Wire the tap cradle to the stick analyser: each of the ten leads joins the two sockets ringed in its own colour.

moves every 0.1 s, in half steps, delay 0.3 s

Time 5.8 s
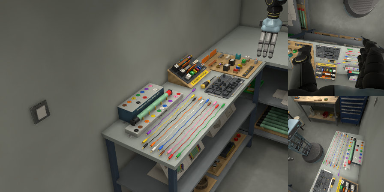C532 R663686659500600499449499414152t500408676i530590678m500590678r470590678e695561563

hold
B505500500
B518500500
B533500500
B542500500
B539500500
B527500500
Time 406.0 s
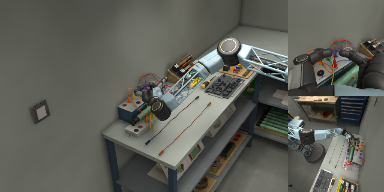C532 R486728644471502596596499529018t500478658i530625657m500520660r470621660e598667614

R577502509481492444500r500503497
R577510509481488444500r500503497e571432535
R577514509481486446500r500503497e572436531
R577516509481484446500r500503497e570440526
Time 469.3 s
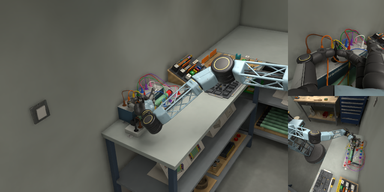C532 R473745639472501596596500528003t500485659i530599675m500511661r470594676e589688604

R500516500
R500524498
R500530498
R500528498
R500530500
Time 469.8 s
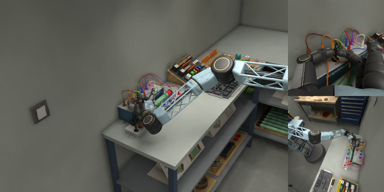C532 R473746639472502596596500528003t500485659i530599675m500511661r470594676e589688604

R500526500
Rt500519487m500469477
hold
hold
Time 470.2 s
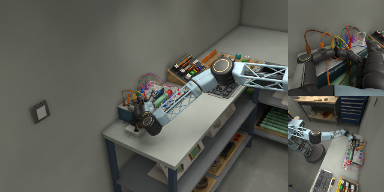C532 R473749639472503596596500528003t500486659i530599675m500512662r470594676e589690603

hold
R502506500
R502500500
R502498500
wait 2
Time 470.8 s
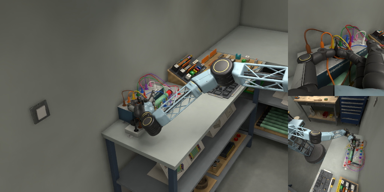C532 R473749639473503596596500527003t500486659i530599675m500512662r470594676e589690603

Rt500517488i500503498m500471479r500503499
R502500500t500508493i500512493m500485488r500514493
Rt500496499i500519487m500501496r500521487
Rt500492500i500516489m500508498r500523484
Rt500491501i500511491m500509499r500521484
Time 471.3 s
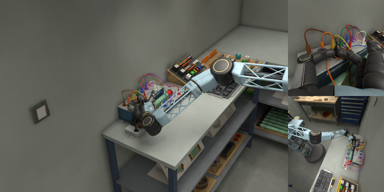C532 R473749639473503596596500527003t500486659i530601674m500512662r470597676e589690603

Rt500492500i500509493r500516486
Rt500497500m500502501r500511490
Rt500500499
R504504502t500501500m500499500
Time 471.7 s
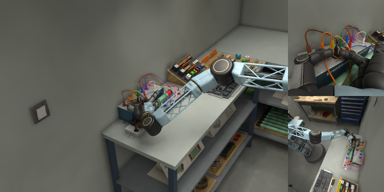C532 R473749638472503596596500528017t500479658i530620661m500519660r470623658e589690603

Rr500502498
Rr500501500
R504504500r500499501
R504500496r500498502
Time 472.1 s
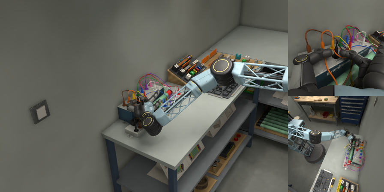C532 R473749638472503596596500528019t500478658i530624657m500520660r470630652e589690603

R505492492r500498502
R507480487
R508466483
R508450479r500501499
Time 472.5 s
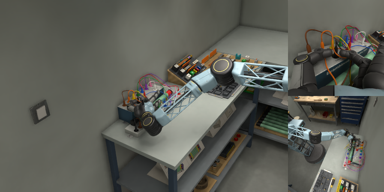C532 R473748638472503596596500528019t500478658i530624657m500520660r470626656e589690603

R508438475r500499500e503466510
R509432473
R509436473r500501499
R506448478r500503497
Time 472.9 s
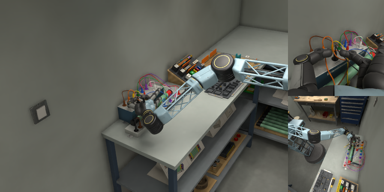C532 R475741634471501596596500529019t500478658i530624657m500520660r470625656e589685604

R503474488r500503497
Rr500504496
Rr500503497
hold
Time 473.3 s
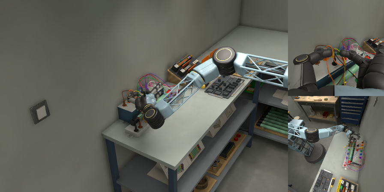C532 R476729629471501596596500529018t500478658i530624657m500520660r470621660e591677606

hold
R506482480498500500500t500498500m500503500r500503497
R514462457496500500500
R521446428492500499500t500498500r500503497
R526446410490502497500r500503497
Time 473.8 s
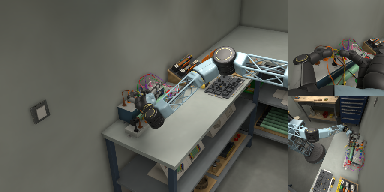C532 R476729629471501596596500529018t500478658i530624657m500520660r470620661e590677606

R529452398488502495500r500506495
R532456394488502497500
R532460392488502497500r500505496e481450468
R530464392488502497500r500503497e472424449
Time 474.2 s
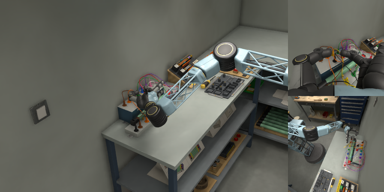C532 R480720616471506596596500529023t500476658i530624657m500523660r470618663e591670606

R527470404490502497500e473410441
R521478424492502497500e477420442
R517486447e482436450
R512490461e488450459
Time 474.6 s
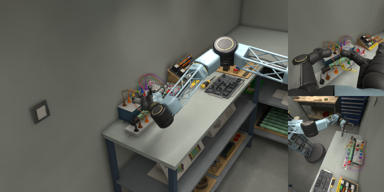C532 R486712595471514595596500529023t500476658i530624657m500523660r470623658e587659600

R506494478e492472475
hold
R500500500
hold
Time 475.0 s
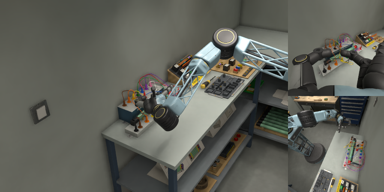C532 R490709582472517594596500528023t500476658i530624657m500523660r470625657e584645590

hold
hold
hold
hold
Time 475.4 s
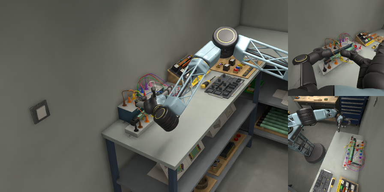C532 R490709581472518594596500528023t500476658i530624657m500523660r470625657e583644589

hold
hold
hold
hold
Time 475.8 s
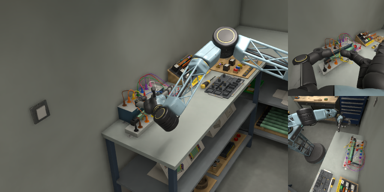C532 R490709581472518594596500528023t500476658i530624657m500523660r470625657e583644589

hold
hold
hold
hold
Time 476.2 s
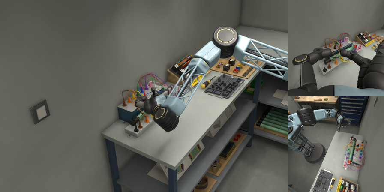C532 R490709581473518594596500528023t500476658i530624657m500523660r470625657e583644589

done
